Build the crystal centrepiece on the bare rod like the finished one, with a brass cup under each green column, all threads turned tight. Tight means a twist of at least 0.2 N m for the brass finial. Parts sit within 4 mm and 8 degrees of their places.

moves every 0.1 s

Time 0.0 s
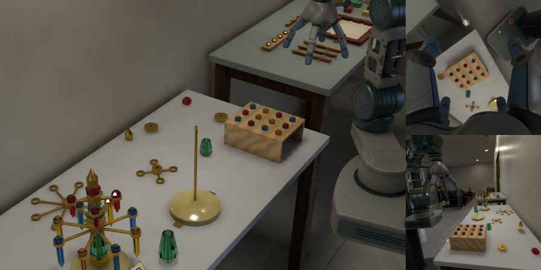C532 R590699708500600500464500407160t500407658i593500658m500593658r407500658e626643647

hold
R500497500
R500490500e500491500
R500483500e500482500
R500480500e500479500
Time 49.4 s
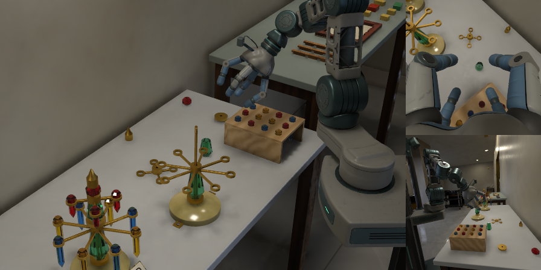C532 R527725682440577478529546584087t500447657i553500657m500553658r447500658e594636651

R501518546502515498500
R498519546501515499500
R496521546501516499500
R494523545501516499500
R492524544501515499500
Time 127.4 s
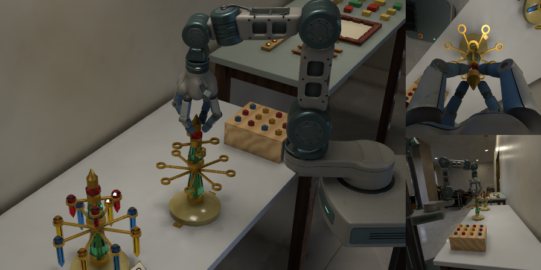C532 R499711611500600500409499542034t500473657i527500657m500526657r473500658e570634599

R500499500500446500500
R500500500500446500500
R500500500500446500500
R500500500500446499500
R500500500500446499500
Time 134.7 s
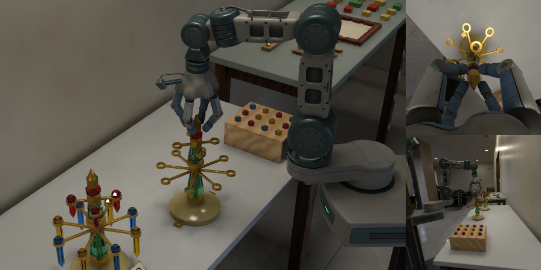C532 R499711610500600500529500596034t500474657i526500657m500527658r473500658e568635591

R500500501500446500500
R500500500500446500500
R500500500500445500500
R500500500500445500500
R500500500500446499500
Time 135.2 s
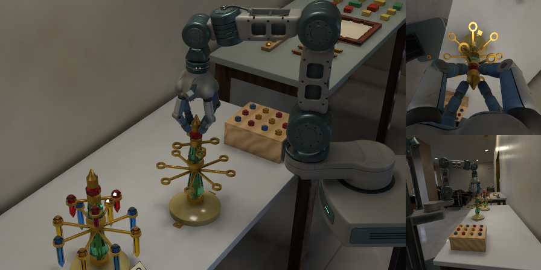C532 R499711611499600500434500575034t500474657i526500657m500527658r473500658e569634596

R500500500500446499500
R500500500500446500500
R500500500500445500500
R500500500500445500500
R500500500500446500500
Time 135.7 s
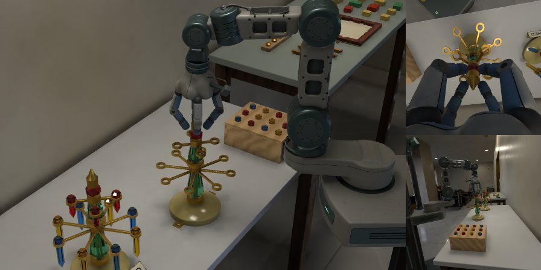C532 R499711611500600500401500483034t500474657i526500657m500527658r473500658e570634602

R500500500500446500500
R500499500500446500500
R500500500500446500500
R500500501500445500500
R500500501500445500500
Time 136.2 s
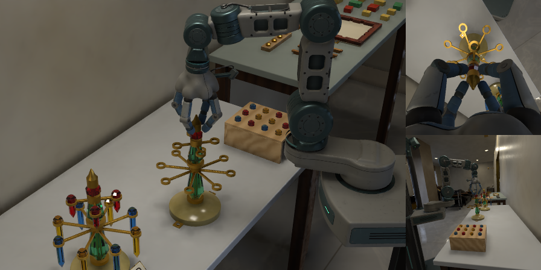C532 R499711611500600500462500407034t500474657i526500657m500527658r473500658e570634608

R500500500500446500500
R500500500500446500500
R500500500500447500500
R500500500500452500500
R500500500500461500500
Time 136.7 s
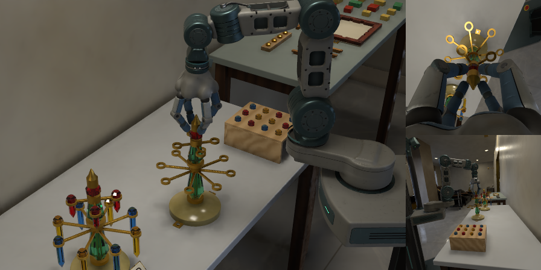C532 R499711611500600500553500415034t500474657i526500657m500527658r473500658e570635613

R500500500500477500500
hold
hold
Rt500506500i494500500m500494500r506500500
Rt500512500i488500500m500488500r512500500
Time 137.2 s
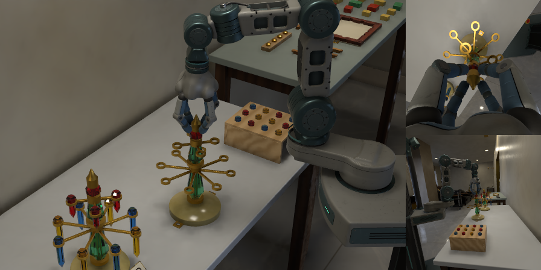C532 R499711611500600500563500423029t500477658i524500658m500524658r475500658e570635614

Rt500512500i488500500m500488500r512500500
Rt500501499i498500499m500498499r502500499
Rt500504495i492500494m500492494r507500494
Rt500509493i486500490m500485490r514500490
R500499500500504500500t500507496i489500494m500489494r511500494
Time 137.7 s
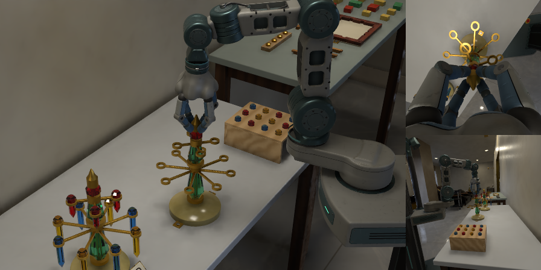C532 R499711611500600500563500422020t500480656i520500656m500520657r480500656e570635614

R500498500500522500500
R500498500500542500500r509500496
R500498500500553500500t500507497i489500495m500489495r511500495
R500498500500555500500t500508496i487500493m500487493r512500494
R500498500500554500500t500509496i485500493m500485493r514500493
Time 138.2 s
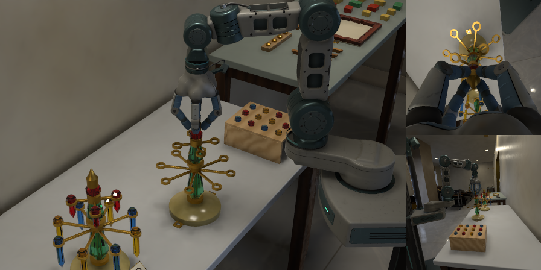C532 R499711611500600500496500400021t500480656i520500657m500520657r480500656e570635611

R500498500500554500500i485500492m500484492r515500493
R500498500501555500500t500510496
R500498500501555500500
R500498500500554500500
R500498500500554500500
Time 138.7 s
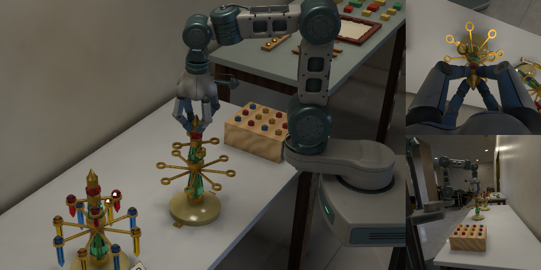C532 R499711611500600500409500459020t500480657i520500656m500520657r480500657e570634605

R500499500500555500500
R500499500500555500500
R501498500500554500500
R500498500500554500500
R500498500500555500500
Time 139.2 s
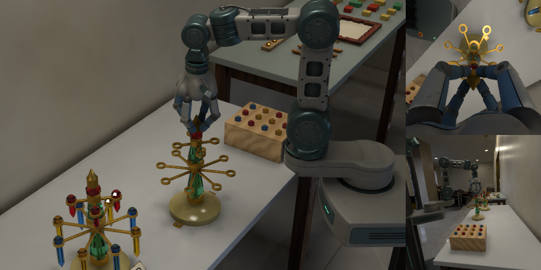C532 R499711611500600500417500556020t500481657i520500656m500520657r480500657e569634599

R501498500500555501500
R501498500500554501500
R500498500500554500500
R500499500500554500500
R501498500500555500500
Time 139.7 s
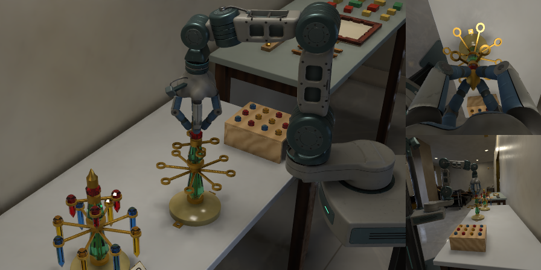C532 R499711611500600500504500600020t500481657i520500656m500520657r480500657e568635593

R501498500500555500500
R500499500500554500500
R501498500500554500500
R501498500500555500500
R500499500500555500500
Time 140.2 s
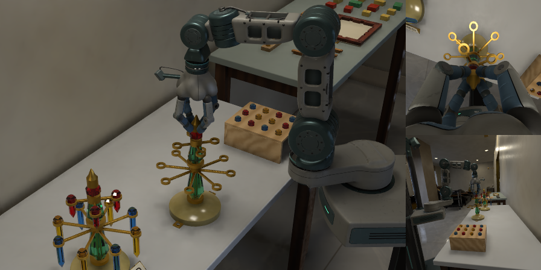C532 R499711611500600499587500549020t500480657i520500656m500520657r480500657e567635589

R500498500501553500500
R501498500501547500500
R501499500500539500500
R500498500500523500500
R500498500500508500500
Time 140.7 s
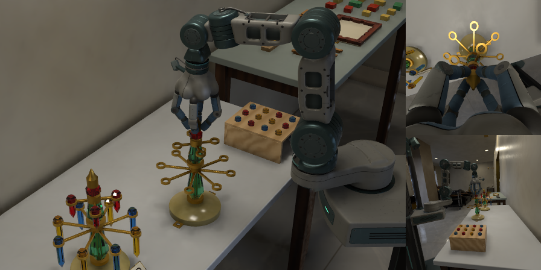C532 R499711611500600500599500486020t500481657i520500656m500520657r480500657e566635586

Rt500508496i488499494m501487493r512499494
Rt500506497i490499496m501490495r509499496
Rt500504498i493499497m501492497r507499497
Rt500502499i497500499m500497499r502500499
Rt500499500i501500500m500501500r499500500
Rt500497500i503500500m500503500r497500500
Rt500496500i504500500m500504500r496500500
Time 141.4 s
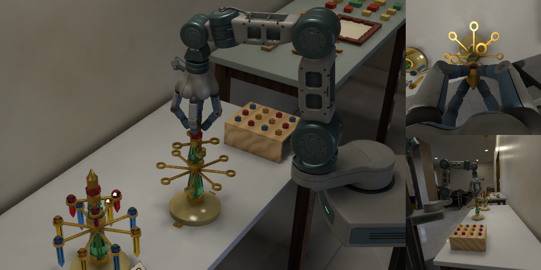C532 R499711611500600500599500485024t500478657i522500657m500522657r478500657e566635586

hold
Rt500497500i503500500m500503500r497500500
Ri502500500m500502500r498500500
R501500500500497500500t500498500i502500500m500502500r498500500
R501500500500478500500
R500500500500457500500
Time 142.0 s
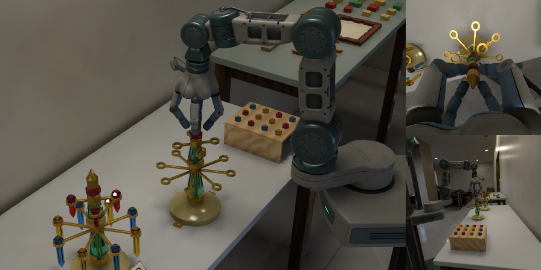C532 R499711611500600500600500498034t500474657i526500657m500526657r474500657e566635586

R499500500500447500500
R500500500500446500500
R500500500500446500500
R500500500500446500500
R500500500500445500500e504500511
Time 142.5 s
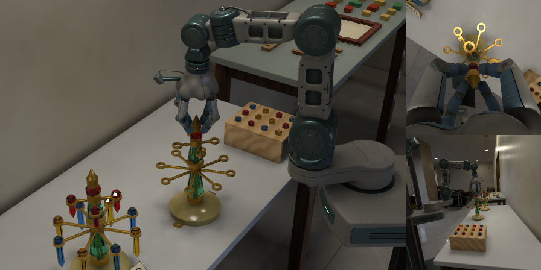C532 R499711611500600500564500577034t500473657i526500657m500527657r473500657e567635590

R500500500500445500500
R501500501500446500500
R500500500500446500500
R500500500500446500500
R500500500500446500500
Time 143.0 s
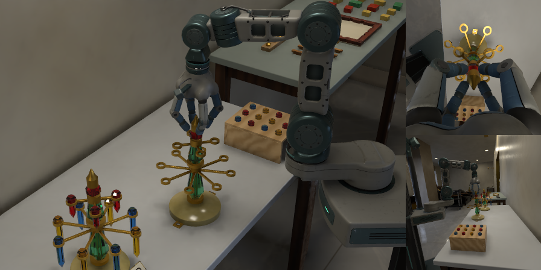C532 R499711610499600500469499595034t500473657i526500657m500527657r473500657e569635595

R500500500500446499500
R500500500500446499500
R500500500500445500500
R500500500500445500500
R500499500500446500500
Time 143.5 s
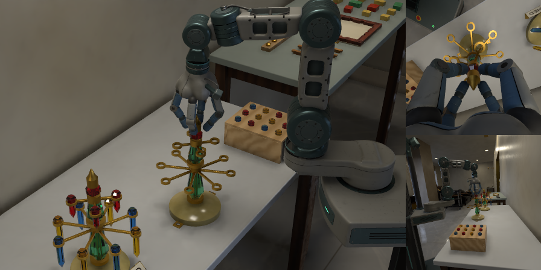C532 R499711611500600500401500514034t500473657i526500657m500527657r473500657e570635601

R500500500500446500500
R500500500500446500500
R500500500500446500500
R500500500500446499500
R500500500500445500500
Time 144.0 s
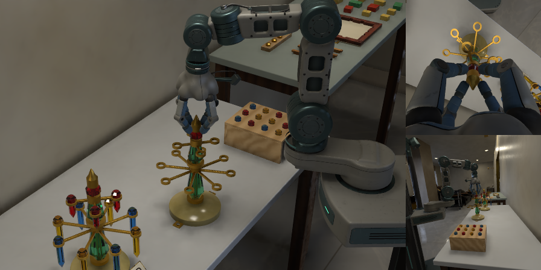C532 R499711611500600500436500424034t500473657i526500657m500527657r473500657e570635607

R500500500500445500500
R500500501500446500500
R500500500500446500500
R500500500500447500500
R500499500500453500500
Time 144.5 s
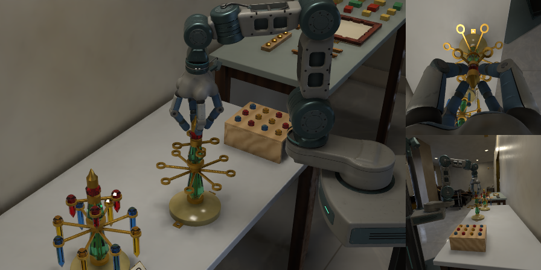C532 R499711611500600500530500405034t500473657i526500657m500527657r473500657e570635613

R500500500500461500500
R500500500500477500500
hold
hold
Rt500505500i495500500m500494500r505500500
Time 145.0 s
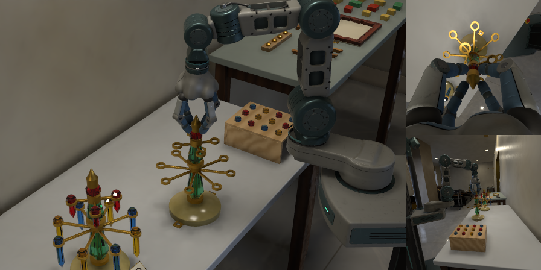C532 R499711610500600500563500422034t500473657i526500657m500527657r473500657e570635615

Rt500511500i489500500m500488500r511500500
Ri489500500m500488500r511500500
Rt500503500i497500500m500498499r503500500
Rt500503497i494500496m500493495r506500496
Rt500508494i486500491m500485490r514500491
